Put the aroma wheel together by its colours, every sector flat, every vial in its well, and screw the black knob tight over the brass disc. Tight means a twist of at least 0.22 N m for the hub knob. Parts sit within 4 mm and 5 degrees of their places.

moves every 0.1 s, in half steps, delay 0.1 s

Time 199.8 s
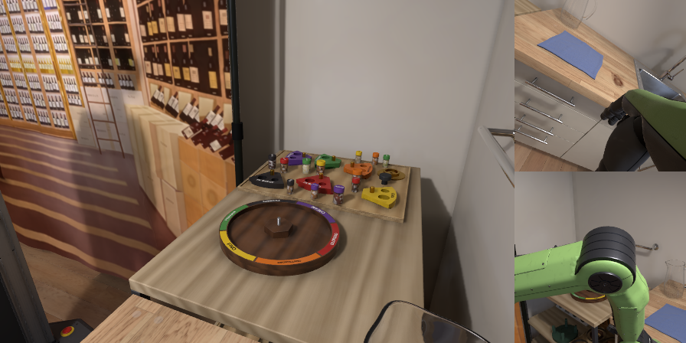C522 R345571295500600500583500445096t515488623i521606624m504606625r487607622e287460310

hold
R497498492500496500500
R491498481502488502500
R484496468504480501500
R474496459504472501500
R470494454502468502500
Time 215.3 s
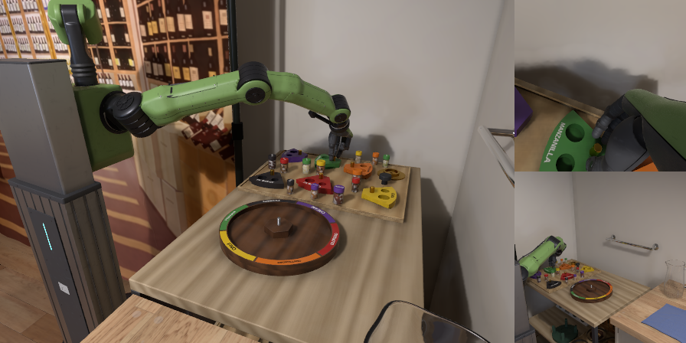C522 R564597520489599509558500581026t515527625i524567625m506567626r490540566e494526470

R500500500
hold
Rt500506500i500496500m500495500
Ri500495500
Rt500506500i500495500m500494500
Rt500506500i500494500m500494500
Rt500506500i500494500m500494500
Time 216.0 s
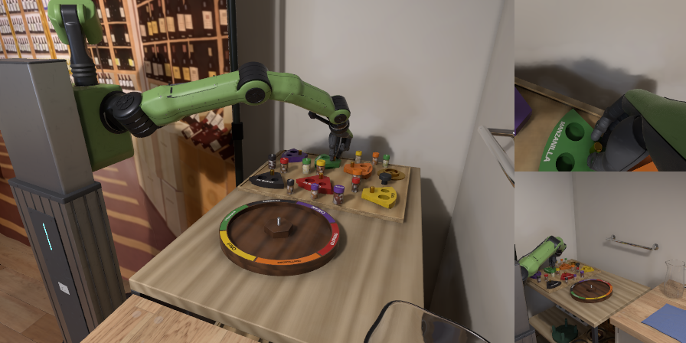C522 R564597520489599509559499581015t515532625i524562626m506562626r490540566e494526470

Rt500506500i500494500m500494500
Rt500501499i500498499m500494499
Rt500505498i499497499m500498499
Rt500510497i499496499m500498498r500501498
Rt501515495i499494498m500496497r500500497
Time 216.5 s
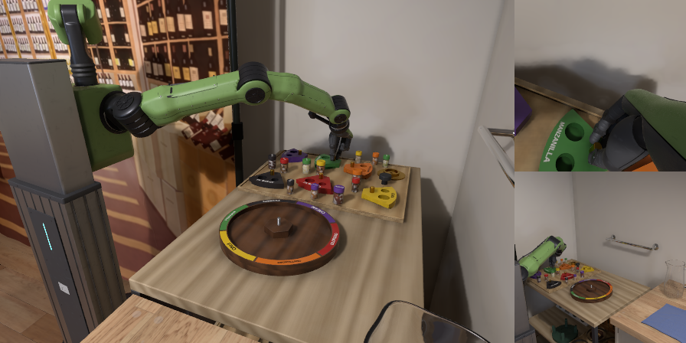C522 R564597520489599509559499581006t515535625i524557625m506555626r490540566e494526470

Rt501511497i499495498m500496498r500500497
Ri499494498r500500497
Rm500495498r500500497
Rt501511497r500500497
hold
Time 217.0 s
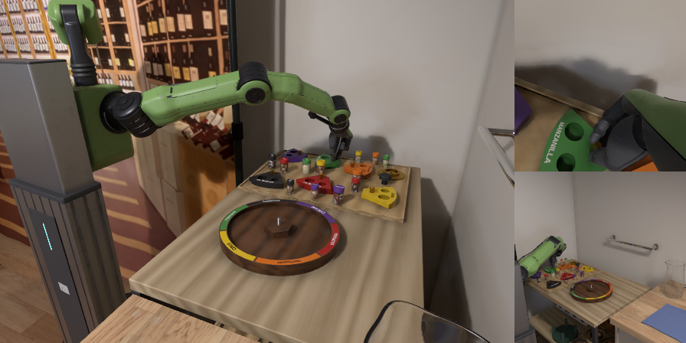C522 R564597520489599509559499581005t515537625i524557626m506556626r490540561e494526470

Rt501511496r500501497
Rm499494497
Rr500501498
Rr500501498
hold
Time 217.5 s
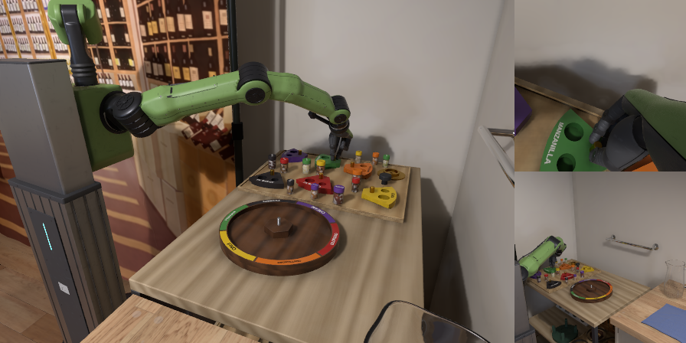C522 R564597520489599509559499581004t515538624i524557626m506556625r490541557e494526470

hold
R500496500t502512496i498493497r499501499
R500484500e500484502
R500466500r500501500e500466502
R498450500e500454502
R496442501e500450502
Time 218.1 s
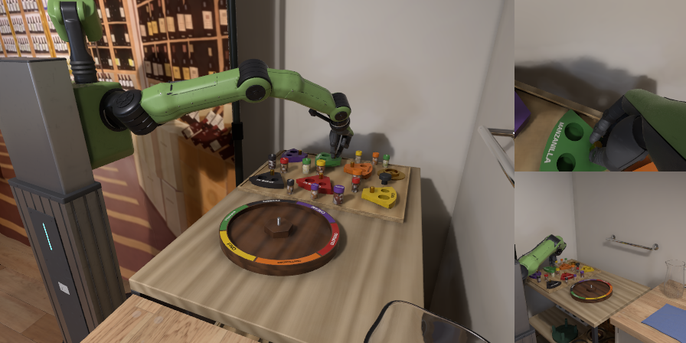C522 R564594520489599509559500581004t515538624i524558625m506556625r489543555e494523470

R498442500t501513496i498492498e500450502
R500446500e500452502
R498452500i498491497e500454500
R498454500e500454500
R498460500e500456500
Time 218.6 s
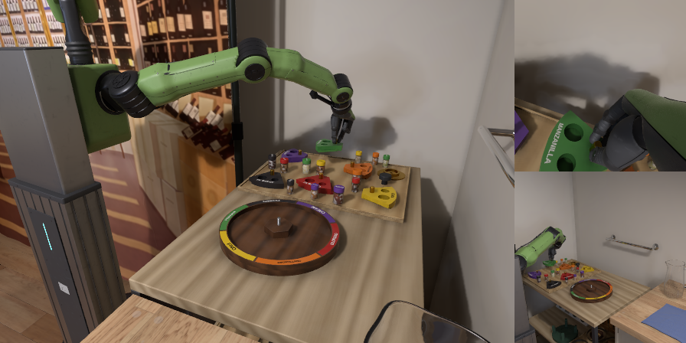C522 R564580520489599509559499581004t515538624i524558626m506556625r490543556e494511470

R498474498e500468500
hold
hold
hold
R500498502
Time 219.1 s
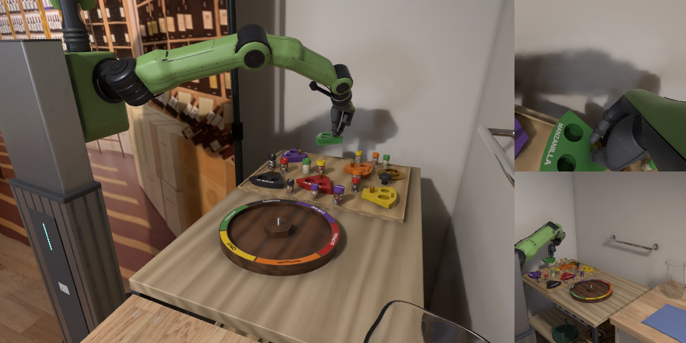C522 R564575520489599508559500581004t515538625i524557626m506556625r490543556e494504470

hold
B500500498
B500500491
B500500480
R499498496 B500500468
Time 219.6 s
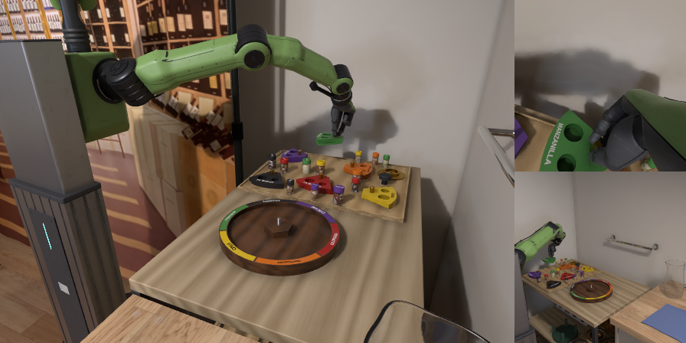C522 R564575519489599509559500580004t515538625i524557626m506556625r490543556e494504469

B500500457
R499498496 B500500447
R499498496 B500500438
B500500431
R500500498 B500500425
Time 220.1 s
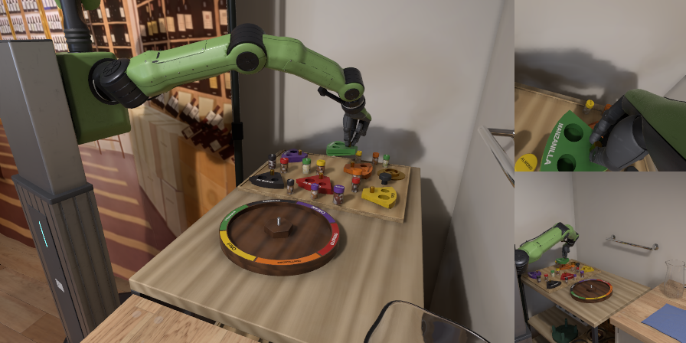C522 R568575486491599510571500570004t515538625i524557626m506556625r490543556e490504448

R500500498 B500500420
B500500417
B500500416
B500500416
B500500418
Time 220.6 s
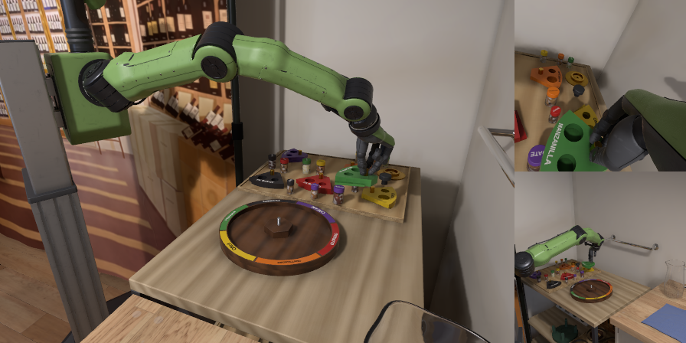C522 R562575428494599512588499547004t515538625i524557626m506556625r490543556e477504414

B500500421
B500500427
R500498502 B500500434
B500500442
B500500451
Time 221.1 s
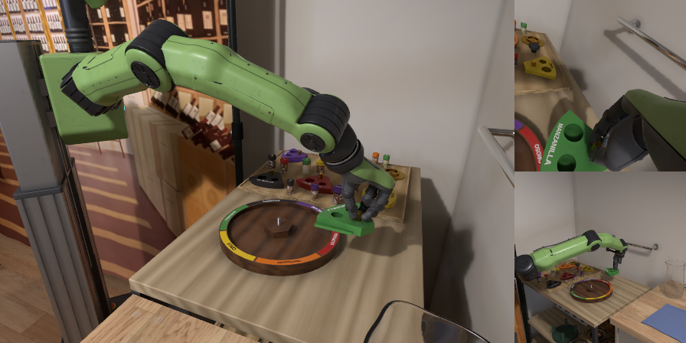C522 R541575377498599514598499522004t515538625i524557626m506556625r490543556e455504386

R503498504 B500500461
B500500472
B500500484
R503500506
hold
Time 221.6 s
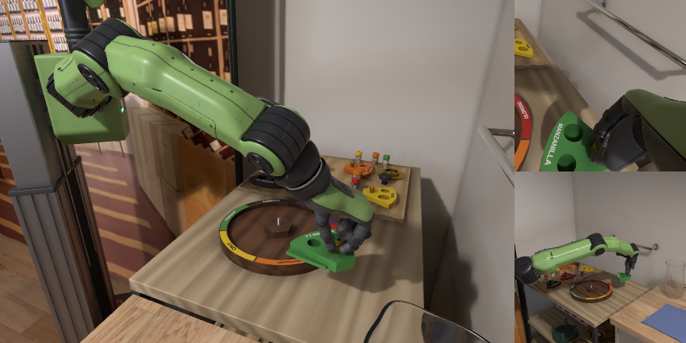C522 R527575356499599514600499509004t515538625i524557626m506556625r490543556e443504376

hold
hold
hold
hold
R500492502t503513495i498490496m500496498e500492500
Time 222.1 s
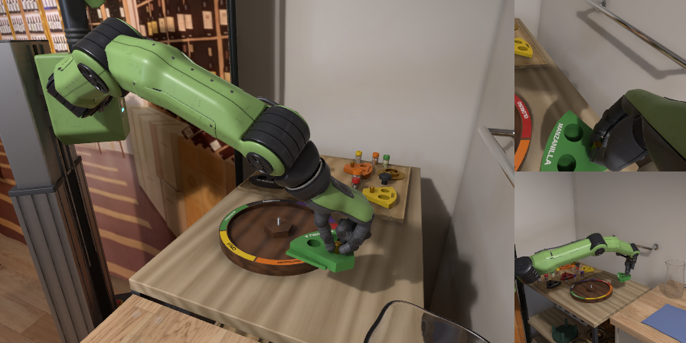C522 R527575356499599514600499509004t515538625i524557626m506556625r490543556e443504376

R500478502e500480500
R500468500e500470500
R498472500e500472500
R498486500e500484500
hold
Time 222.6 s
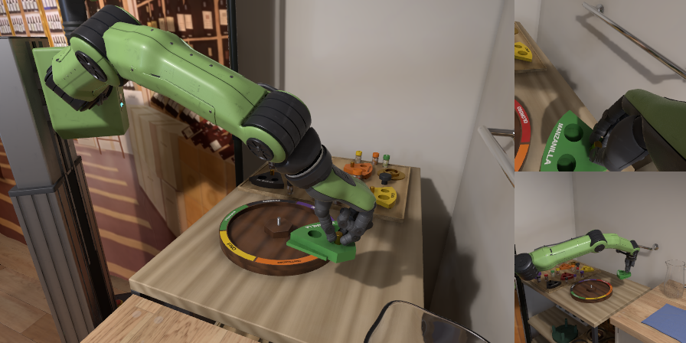C522 R527570356499599514600499509004t515538624i524557626m506555625r490543556e443499376

hold
hold
hold
R494502519500492500500
R491506538502482500500
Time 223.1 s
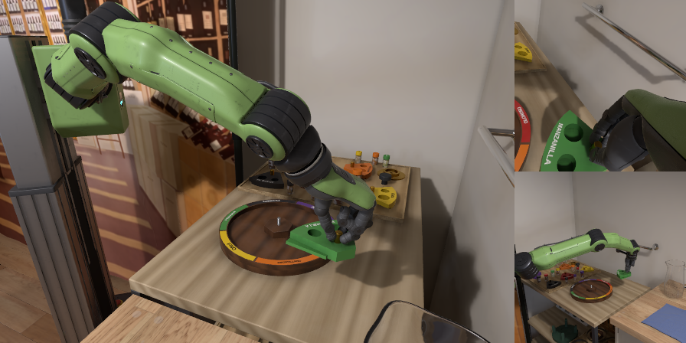C522 R527570356499599514600500509004t515538624i524557626m506555625r490543556e443499376

R483510557502472500500
R478510565502466500500
R475512572502462498500
R474512574502462498500
R472512578504462497500
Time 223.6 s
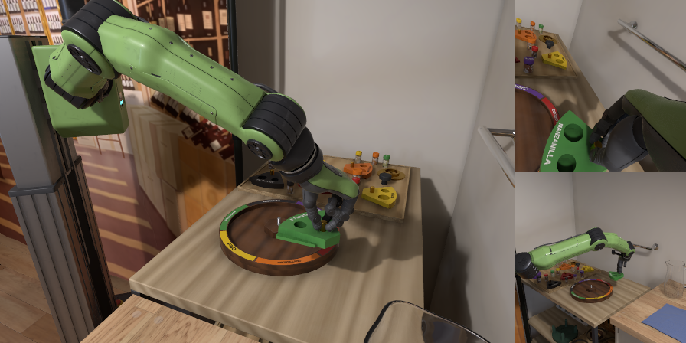C522 R523573370496599514594499533004t515538624i524557626m506555625r490543556e441497375

R468512581504462499500
R465516583504462499500
R459518586504462499500
R453520589506464499500
R447524590506468503500
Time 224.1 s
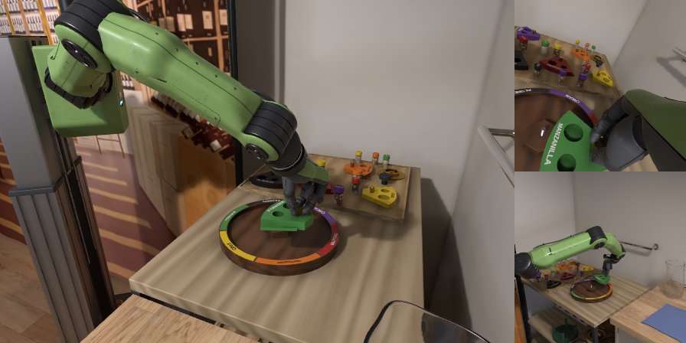C522 R515577391493599515578496562004t515538624i524557626m506555625r490543556e439494375

R443530586507474505500
R442532578507482507500
R446532564507490509500
R452532549505496509500
R464528533503500510500
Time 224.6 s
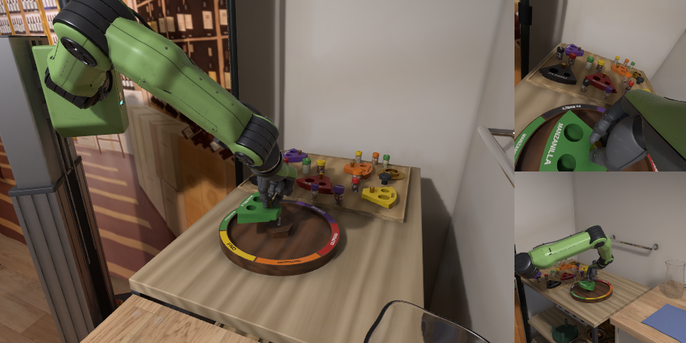C522 R501584411485597518564495577004t515538624i524557626m506555625r490543556e439494375

R475522524
R487512512501500504500
R495504505
hold
R500498500
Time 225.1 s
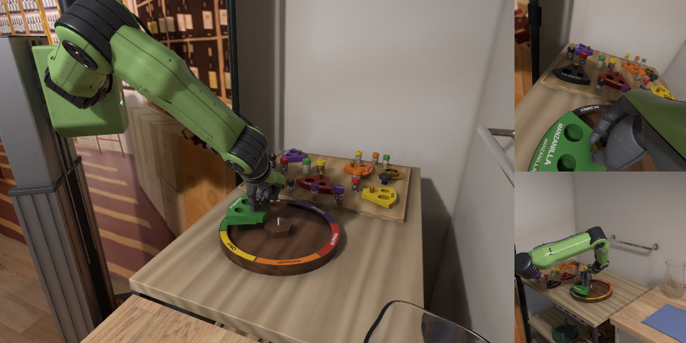C522 R495589417480596519564498577004t515538624i524557626m506555625r490543556e440495375

R500500500
R498506500499500496500t502512496i497490496m500497499
R498514500497500494500
R498514500497500492500
R500512500497500492500
R502508500495500493500
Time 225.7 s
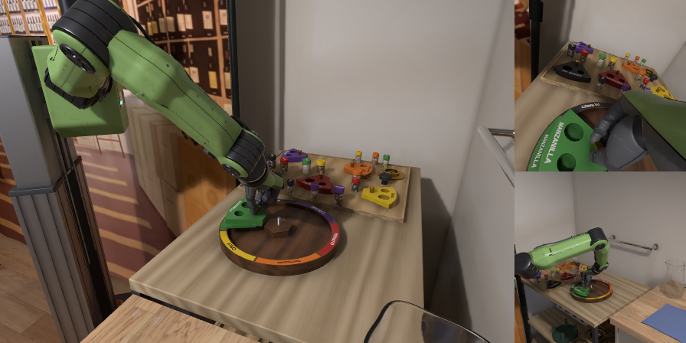C522 R495592417484597518564496577004t515538624i523557626m506555625r490543556e439496374

R502506500
R502504502497500496500
hold
R502504500497500496500
R500506500497500496500
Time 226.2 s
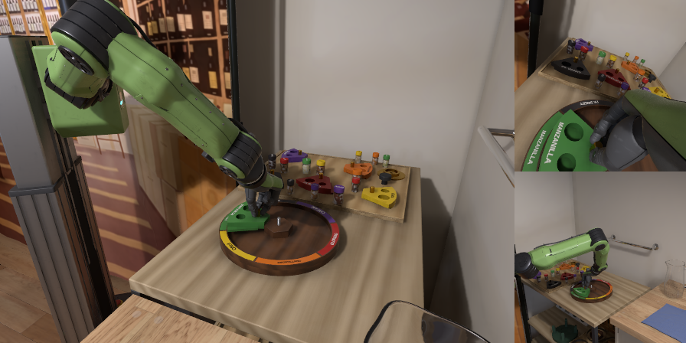C522 R495593417488598516564496577004t515538624i523557626m506555625r490543556e439497374

R498506502497500496500
R500506500
R498508500497500496500
R498508500
R498506502497500496500
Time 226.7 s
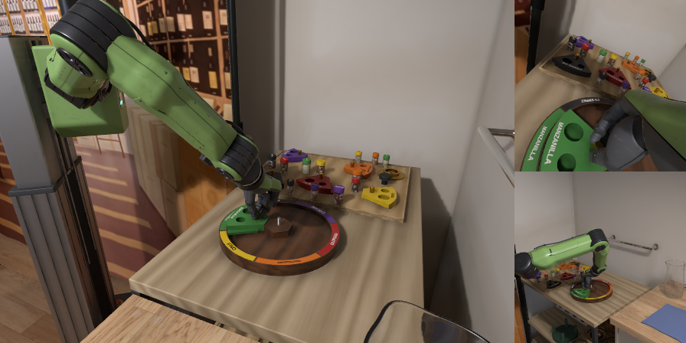C522 R495595417491599513563495577004t515538624i523557626m506555625r490543556e438497373

R498504502
R498504502500500498500
hold
R500500500
R500500500500500500500
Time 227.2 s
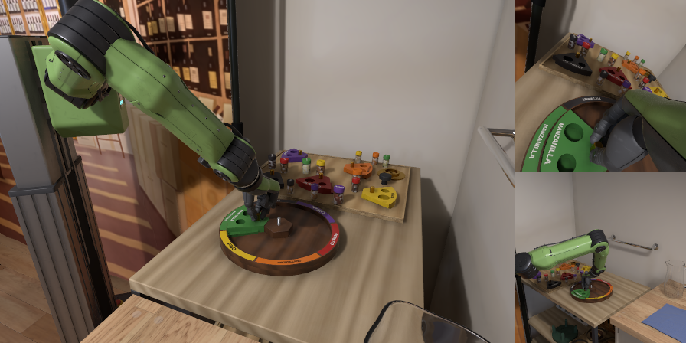C522 R495596417493599513563495577004t515538624i523557626m506555625r490543556e438498373

Rt501509497i499492497
R500498500t500503499i500497499m500499500
Rt500499500i500501500m500501500
R500496500502500502500t500498500i499502500m500503500
R500494500t500497500i499503500m500504500
R500494500502498500500t500496500i499504500m500505500
R500494500502498500500t500491500i500509500m500509500r500498504
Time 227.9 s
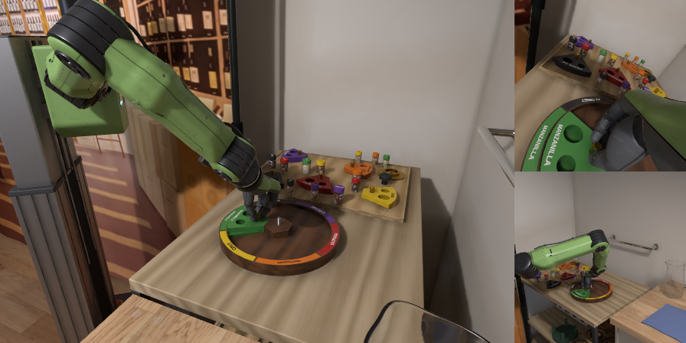C522 R495595417492599514563494577010t515534624i523561626m506559625r490543556e438498372

R500490500504498501500i501506500r500499505
R500484500504496503500r500499505
R500476500507494505500m501502500r500499505
R502470500509494507500r500499505
R502470500509494505500r500499504
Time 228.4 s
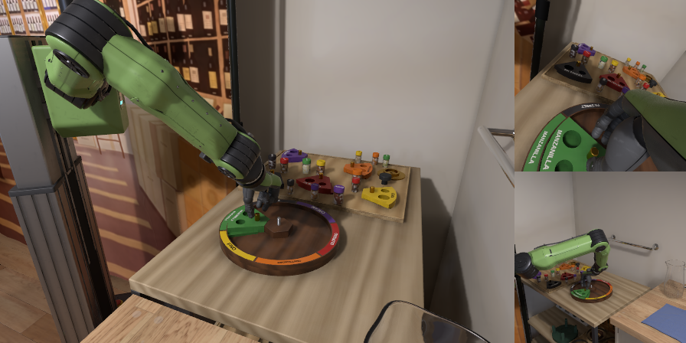C522 R495591417489598518560492579026t515526624i524567626m506567625r490541563e437497372

R500478500507496505500
R500488500
hold
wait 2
B500500502
B500500510
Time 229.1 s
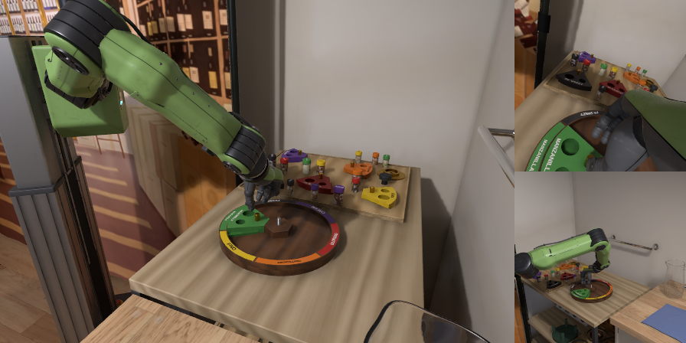C522 R495587417486597521559491580026t515526624i524567626m507568625r490540566e437496372

B500500521
R500498502 B500500534
B500500544
B500500554
R500500502498498500500 B500500562
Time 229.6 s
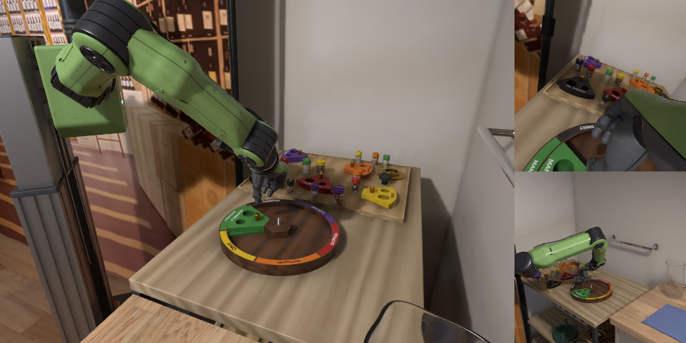C522 R500587428484597520552491585026t515526624i524567626m507568625r490540566e446496379

R498500502 B500500570
B500500576
B500500580
R498498502 B500500583
B500500584
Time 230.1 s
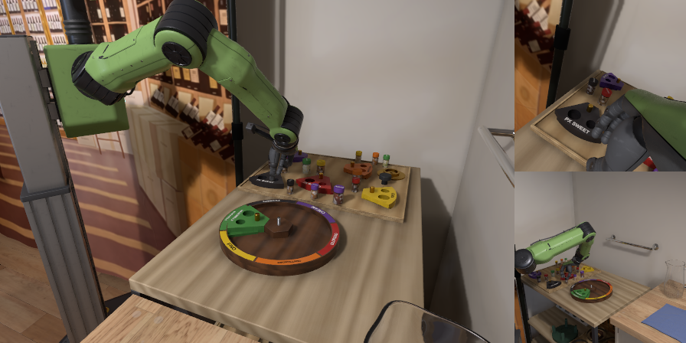C522 R508587463479597515528491596026t515526624i524567626m507568625r490540566e468496403

B500500584
B500500581
R500500500 B500500577
B500500571
B500500564
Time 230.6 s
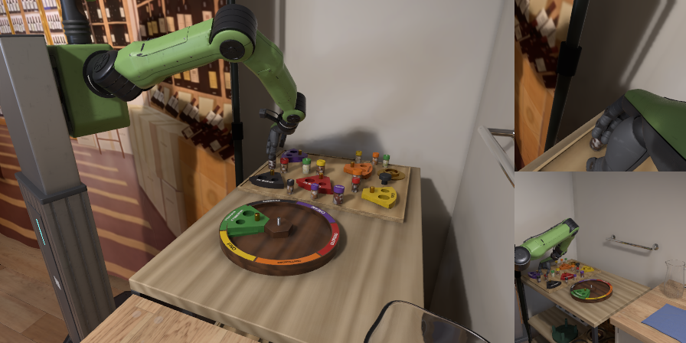C522 R506587505476597508499491600026t515526624i524567626m507568625r490540566e486496436

B500500556
B500500547
R500500498 B500500537
B500500526
R502500498 B500500514
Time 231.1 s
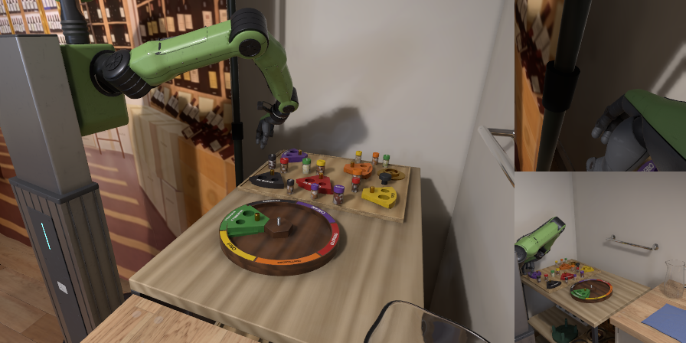C522 R499587531475597503481492598026t515526624i524567626m507568625r490540566e492496459

R502500498502502500500
hold
hold
hold
hold
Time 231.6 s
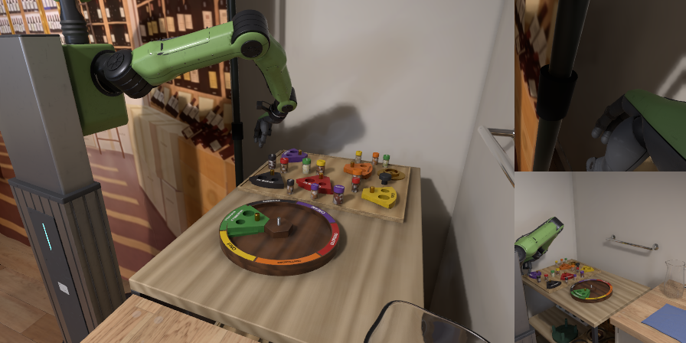C522 R498587534475597504479491597026t515526624i524567626m507568625r490540566e492496462

R525502493502502498500
R552502483503506496500
R579502471503508494500
R592502463503510490500
R599500458502510488500
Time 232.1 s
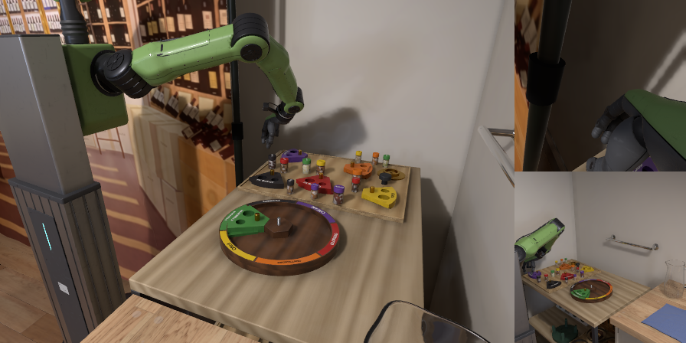C522 R507588531478597506482489598027t515526624i524567626m507568625r490540566e493499460

R599498453502512486500
R596496449500512486500
R591496443500512484500
R585494440500510484500
R580494437500510486500
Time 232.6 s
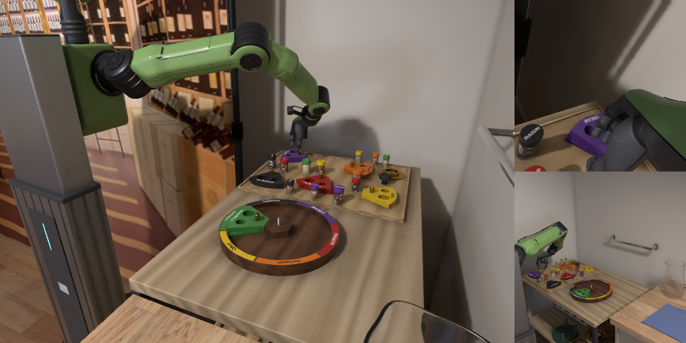C522 R532587519490599510491489599027t515526624i524567626m507568625r490540566e493504456

R576492433498512486500
R571490430496512486500
R570488422496510486500
R568486418496510484500
R563486413496512484500
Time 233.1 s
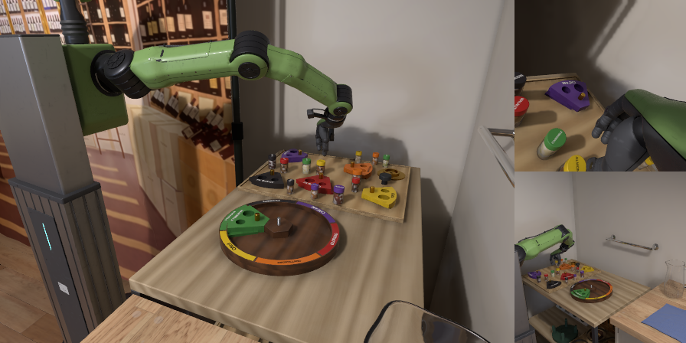C522 R552585501503600509499491600027t515526624i524567626m507568625r490540566e493508452

R559484409496512484500
R552480406494512485500
R548478407494512485500
R544476407492512485500
R538476410492512485500
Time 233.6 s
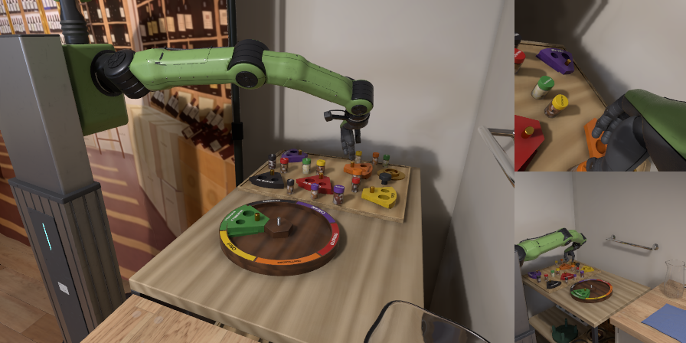C522 R567580478517598505508494599027t515526624i524567626m507568625r490540566e492513448

R532476419492510485500
R525480430492510487500
R519484449493508491500
R513488464495506493500
R508494481
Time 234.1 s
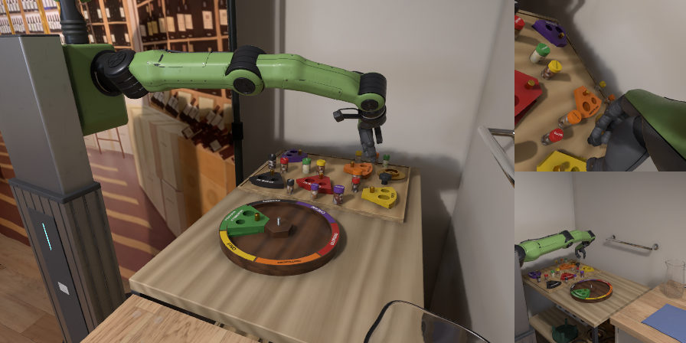C522 R575575458528596497517499599027t515526624i524567626m507568625r490540566e491516445

hold
hold
hold
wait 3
R500498502
hold
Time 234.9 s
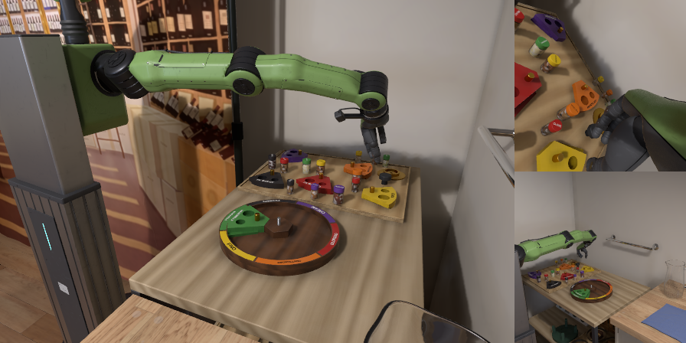C522 R576574455530595495518499598027t515526624i524567626m507568625r490540566e491516445

hold
hold
R500504500
R500518500e500518500
R500534500e500536500
R500548500e500548500
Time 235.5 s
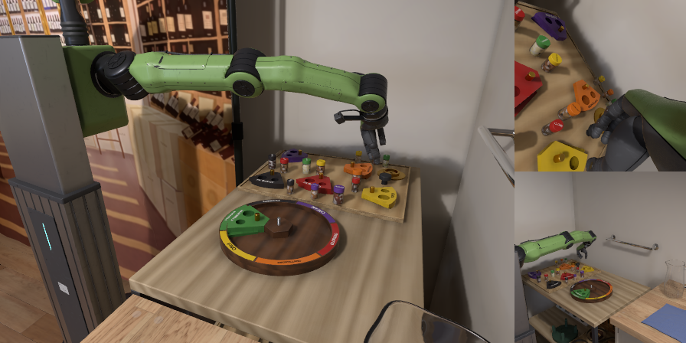C522 R576576456530595495518499598027t515526624i524567626m507568625r490540566e491517445

R502552500e500548498
R500548500e500548500
R500538500e500542502
R500520500e500524502
hold
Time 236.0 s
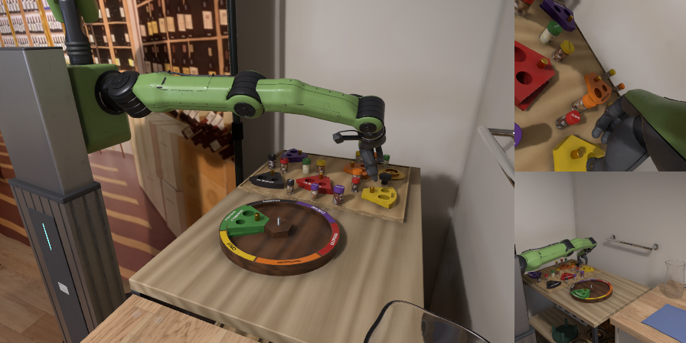C522 R577588455530595495518499598027t515526624i524567626m507568625r490540566e491530445

hold
hold
R500500500
hold
R500508500500500498500
R498520500
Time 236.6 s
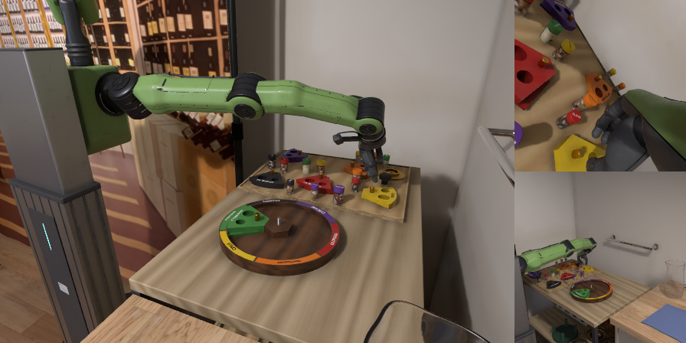C522 R577588455530595495518499598027t515526624i524567626m507568625r490540566e491531445

R498532500499500496500
R498536500497500496500
R500532500497502496500
R498526500
R498516500
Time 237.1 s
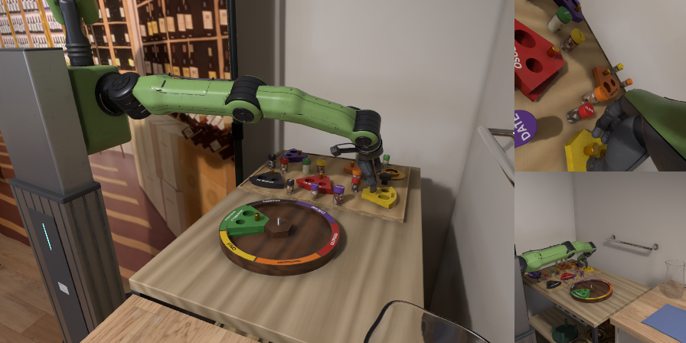C522 R577596455533594494519500598027t515526624i524567626m507568625r490540566e491532443

R500506500500502500500
hold
hold
Rt500502500i500497500m500498500
Rt500505500i500494500m500495500
Rt500505500i500494500m500495500
